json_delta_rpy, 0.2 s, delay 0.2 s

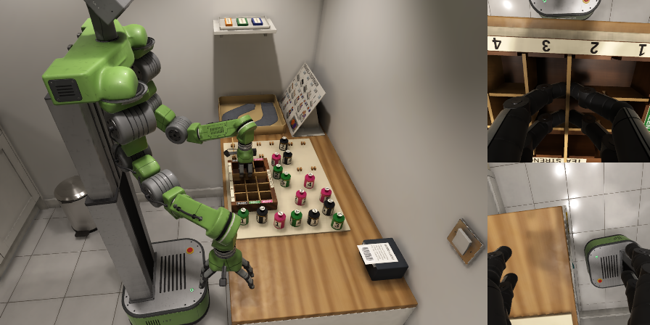R 311 -525 133, 0 0 -100, -98 17 0, 126, tips 18 -74 147, 18 74 147, -18 74 147, -18 -74 147. L 459 9 71, 0 0 -100, 6 100 0, 0, tips 18 6 146, 18 -8 147, -18 -8 145, -18 5 145. Base. Camera 277 -1020 992, 13 76 -63, 99 -17 0

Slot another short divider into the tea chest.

{"left": {"position": {"x": -0.5, "y": 0.3, "z": -5.5}}}
